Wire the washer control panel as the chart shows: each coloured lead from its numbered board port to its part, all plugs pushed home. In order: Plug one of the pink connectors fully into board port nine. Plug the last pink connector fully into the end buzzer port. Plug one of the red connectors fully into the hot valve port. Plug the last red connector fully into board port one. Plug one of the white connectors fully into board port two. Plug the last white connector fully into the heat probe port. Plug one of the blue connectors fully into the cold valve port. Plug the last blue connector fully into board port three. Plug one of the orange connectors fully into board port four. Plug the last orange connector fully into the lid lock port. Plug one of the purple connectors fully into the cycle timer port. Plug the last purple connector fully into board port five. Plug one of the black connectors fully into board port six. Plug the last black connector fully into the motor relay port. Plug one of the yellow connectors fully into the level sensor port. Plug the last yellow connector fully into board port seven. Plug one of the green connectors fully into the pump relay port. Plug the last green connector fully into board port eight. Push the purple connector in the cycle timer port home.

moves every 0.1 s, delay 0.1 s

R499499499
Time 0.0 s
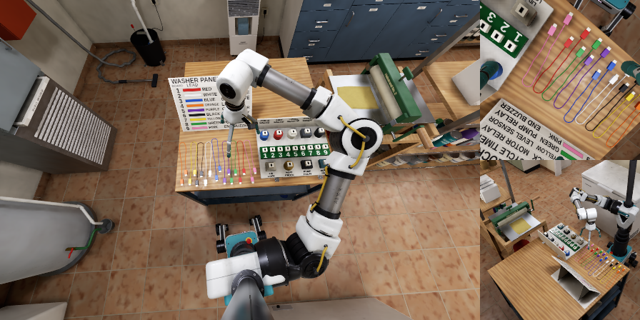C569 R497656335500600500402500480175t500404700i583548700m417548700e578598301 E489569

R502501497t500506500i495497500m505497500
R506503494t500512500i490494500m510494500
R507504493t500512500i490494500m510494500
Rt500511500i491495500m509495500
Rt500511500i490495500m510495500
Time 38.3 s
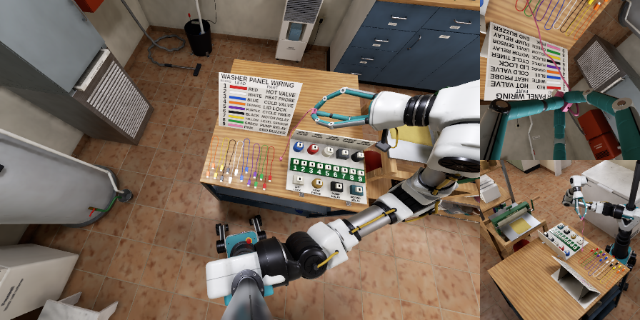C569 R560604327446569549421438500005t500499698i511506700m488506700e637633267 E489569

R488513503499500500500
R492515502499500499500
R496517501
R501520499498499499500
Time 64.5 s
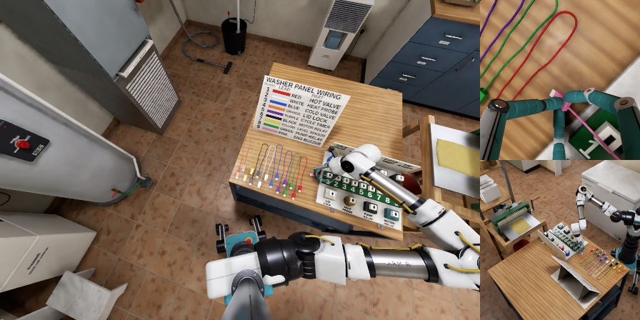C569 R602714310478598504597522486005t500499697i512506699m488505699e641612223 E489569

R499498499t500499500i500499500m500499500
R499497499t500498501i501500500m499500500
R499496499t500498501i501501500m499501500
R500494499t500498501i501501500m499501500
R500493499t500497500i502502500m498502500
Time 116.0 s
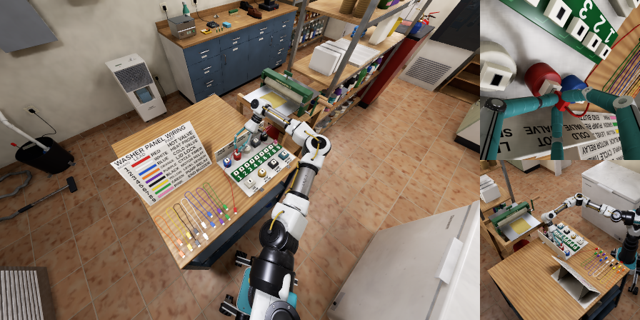C556 R497702402452577459443437448009t500491700i512502698m489502699e580636352 E429556

R500507498
R500507498
hold
hold
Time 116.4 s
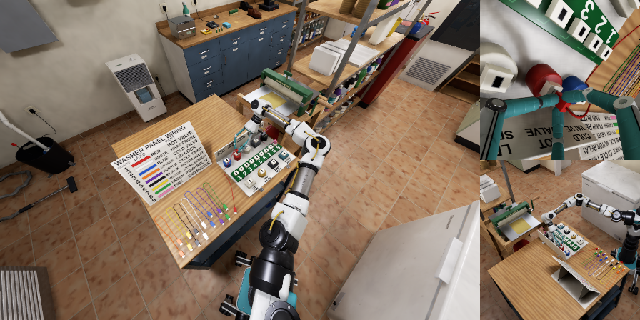C556 R497703402451577459443436448009t500492700i511503698m488503699e580636352 E429556

hold
R500502498
R500500498
R500499498
hold
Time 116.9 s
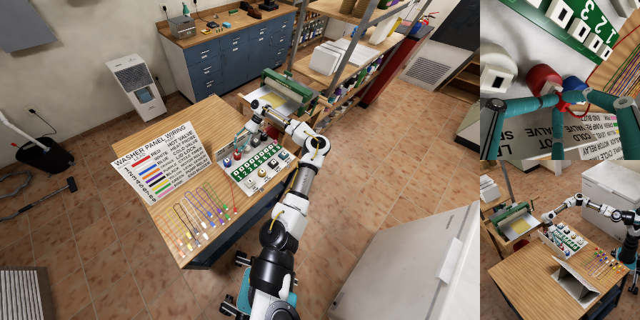C556 R498703402451577459443436448009t500491700i511503698m488503699e580636352 E429556

hold
hold
Rt500487499i512507500m490506500
Rt500491497i513508499m486508500
Rt500490497i512507498m486508499
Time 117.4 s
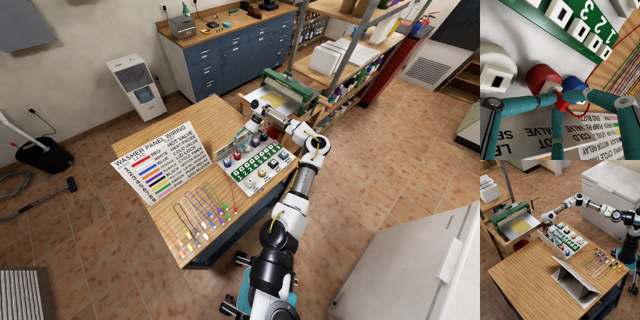C556 R498703402452577459443437448018t500484700i514505698m486505699e580636352 E429556

Rt500494500i506504500m493505500
Rt500497502i497500502m504500501
Rt500501502i495500503m507499501
Ri494499502m507499501
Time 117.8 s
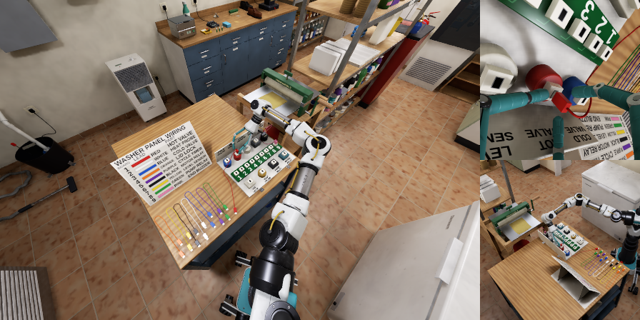C556 R498703402452577459443437448035t500477699i522511698m477511699e580636352 E429556

hold
hold
hold
R500494498503500496500
R500490498507500492500
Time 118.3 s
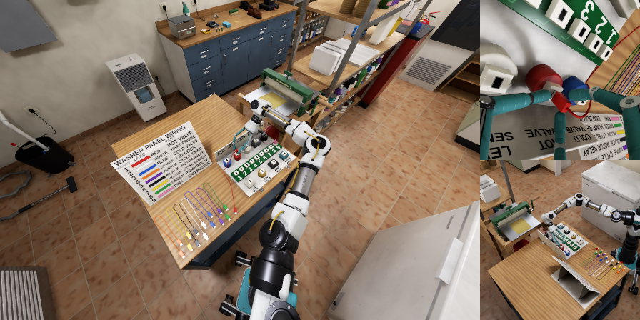C556 R498703401452577459443437448028t500480699i517510700m483510700e580636351 E429556

R498486497511500487500
R497485496515500482500
R494486493521500475500
R492486492526500469500
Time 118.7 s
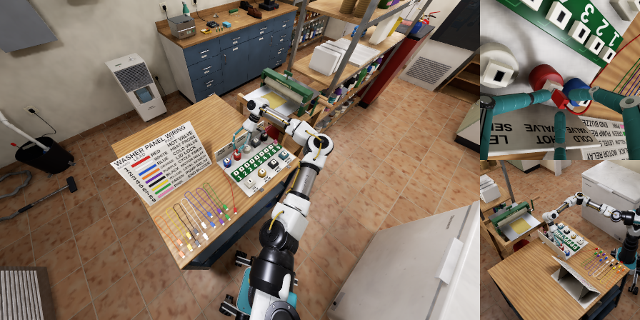C556 R498701402461586467436449443028t500480699i517510700m483510700e581633350 E429556

R491487491526500470500
R492489492523500475500
R495493495515500484500
R498496497
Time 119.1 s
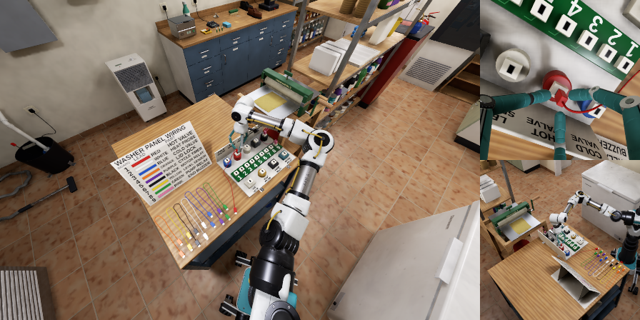C556 R498698401491599492426488434028t500480699i517510700m483510700e578627351 E429556

R500498499503500497500
R500499499
hold
hold
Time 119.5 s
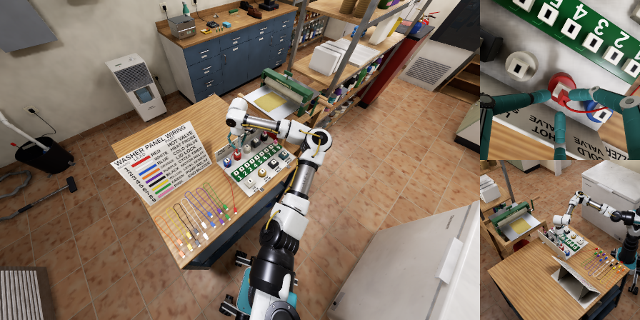C556 R498698402499600499425498433028t500480699i517510700m483510700e576626351 E429556

Ri496498501m505497501
hold
Ri495497500m505497500
Ri494497499m506496499
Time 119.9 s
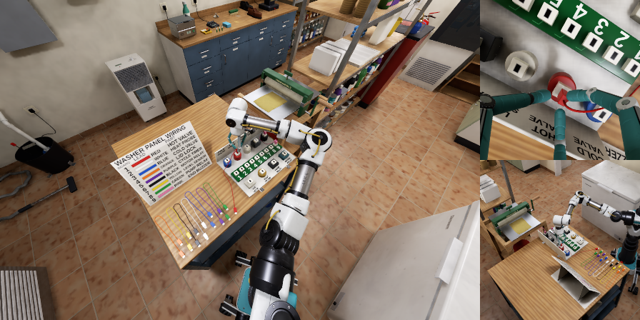C556 R497698402499600499425498433022t500480699i514508701m487508701e576626351 E429556

Ri494497499m505497499
hold
hold
hold
hold
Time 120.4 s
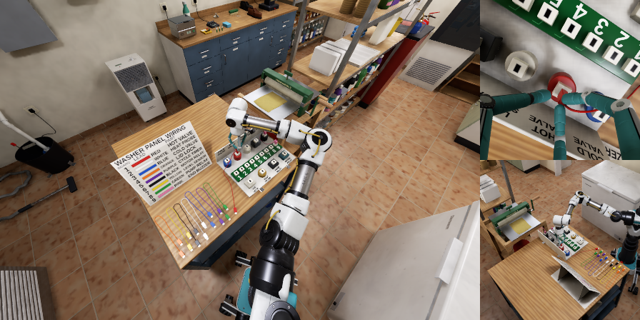C556 R497698402499600499425498433013t500480699i508505699m492504700e576626351 E429556

R501500498
R501501497
R501503497
R501504498
R501507499
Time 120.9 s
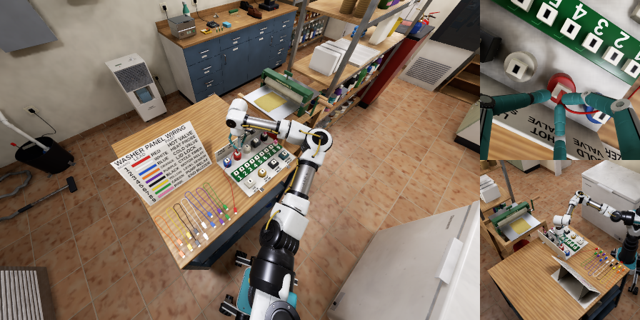C556 R497699401499600499425498433013t500480699i508505699m492504700e576626351 E429556

R501510500
R501513500
R501516500i500500501m500502501
R501517500i499501502
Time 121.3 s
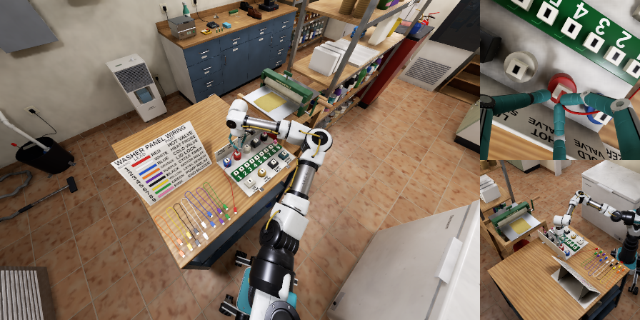C556 R497700403498600500425498434010t500480699i506503698m494502698e576627352 E429556

Ri498502502m500504502
R500507500i499503502m500505502
R500502499i500503502m501506502
R499501499
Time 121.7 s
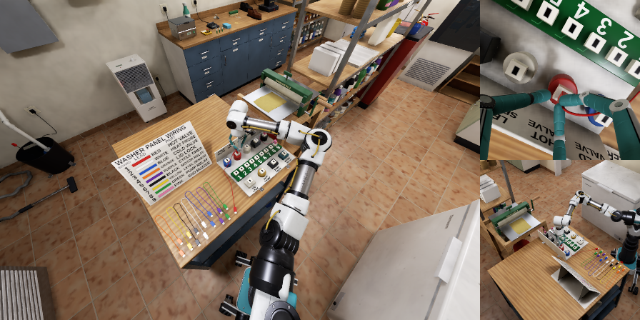C556 R498701403498600499425498434009t500480699i505503698m494503698e576627353 E429556

R499501498
Ri504501502m497501502
Ri506502502m495500502
Ri506502503m494499503
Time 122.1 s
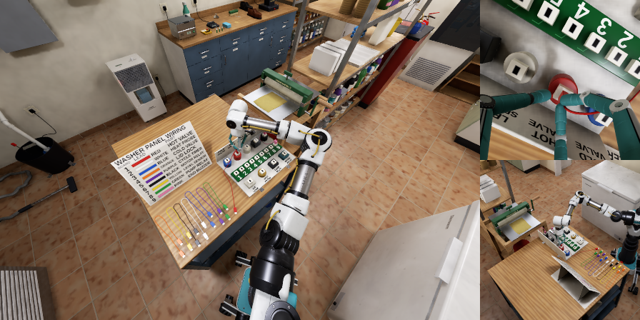C556 R498700402498600499425498433010t500480699i506503699m495504699e576627352 E429556

Ri506503503m493500503
Ri506504503m492500503
Ri506505502m492502502
R501498499t500501500i510507500m489507500
R501488499t500496500i517511499m483512499
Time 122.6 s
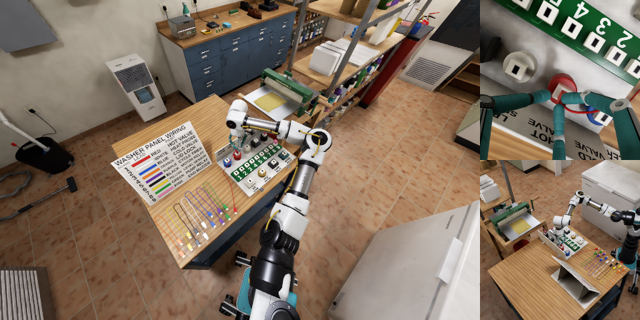C556 R497700402498600499425498433014t500480699i509505700m491503700e576627352 E429556

R500475494499502500500t500492500i521513499m482513499
R500458484499505501500i509506500m492506500
R500453470496512502500i501501500m498501500
R499458455493522504500m502498500
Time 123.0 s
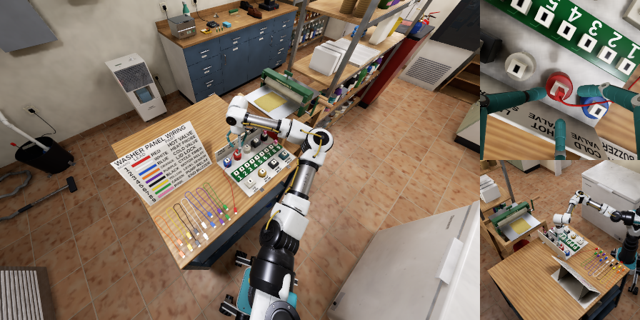C556 R497693399498600498424497436048t500472699i528517699m473516699e577626350 E429556

R499471447489532505500i498498500
R499485445485538504500
R500495448482541502500
R499502450480542499500
